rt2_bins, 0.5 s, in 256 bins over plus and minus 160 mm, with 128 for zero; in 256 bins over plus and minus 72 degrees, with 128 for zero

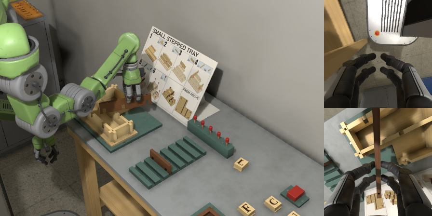R 499 65 940, -1 0 -100, 13 99 0, 6, tips 19 -11 146, 18 11 147, -18 12 146, -18 -10 146. L 134 195 630, 0 0 -100, -100 0 0, 9, tips 18 13 147, 18 -12 146, -18 -12 147, -18 13 146. Base. Camera 27 -1282 1980, 33 72 -61, 91 -41 0

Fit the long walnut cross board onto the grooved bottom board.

0 99 193 120 128 128 163 255 128 128 128 128 128 128 128 128 128 128 128 128 128 128 128 128 128 128 236 128 128 128 128 128 128 128 128 128 128 128 128 128 128 128
